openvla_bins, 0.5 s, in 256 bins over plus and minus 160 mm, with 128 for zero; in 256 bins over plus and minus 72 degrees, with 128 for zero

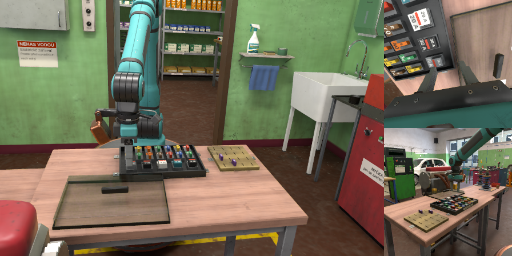R -197 92 1005, -6 93 36, 20 36 -91, 55. Camera 532, 7 -93 -36

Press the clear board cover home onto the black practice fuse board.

119 153 49 128 130 129 130
